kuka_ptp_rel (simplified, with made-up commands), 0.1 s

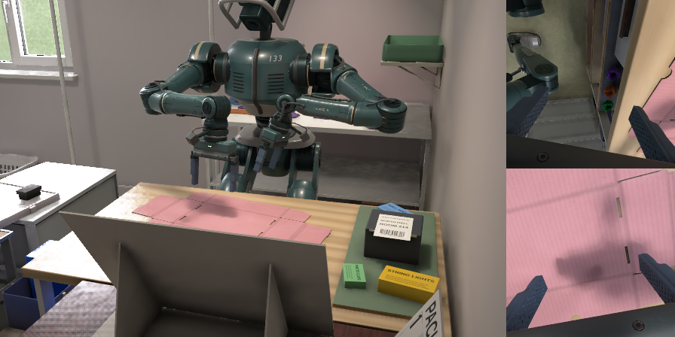R joints 80 8 -80 72 -110 93 72, 538 -5 89, 13 -3 -99, -18 -98 1, 110. L joints 67 46 -83 140 63 -79 -10, 303 75 65, 16 -30 -94, 96 -18 22, 97. Torso joints 299. Base. Camera 1736 483 594, -90 -28 -34, -29 96 -2

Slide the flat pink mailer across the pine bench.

R: PTP_REL {A1 -0.53, A2 -2.02, A3 -0.49, A4 -4.28, A5 -0.53, A6 -1.64, A7 -1.91}
L: PTP_REL {A1 -3.25, A2 0.61, A3 -2.65, A4 0.78, A5 -9.40, A6 1.59, A7 0.94}
L: GRIP(56.6)
